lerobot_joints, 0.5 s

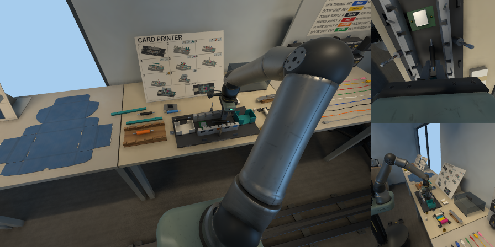R joints 45 34 33 107 -25 47 -82, 509 -167 65, 0 0 -100, 99 -12 0, 12. Torso joints 445. Base. Head -11 50. Camera 8 135 672, 62 -13 -77, -20 -98 0
{"j1.pos": 45.4, "j2.pos": 34.5, "j3.pos": 33.5, "j4.pos": 106.5, "j5.pos": -25.4, "j6.pos": 46.8, "j7.pos": -81.7, "grip.pos": 11, "t1.pos": 445.0, "forward.pos": 0.0, "left.pos": 0.0, "turn_left.pos": 0.0, "pan.pos": -11.5, "tilt.pos": 50.4}

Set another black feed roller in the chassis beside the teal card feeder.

{"j1.pos": 45.5, "j2.pos": 34.2, "j3.pos": 33.5, "j4.pos": 107.1, "j5.pos": -25.5, "j6.pos": 46.0, "j7.pos": -81.6, "grip.pos": 26, "t1.pos": 445.1, "forward.pos": 0.0, "left.pos": -0.1, "turn_left.pos": 0.0, "pan.pos": -11.5, "tilt.pos": 50.4}
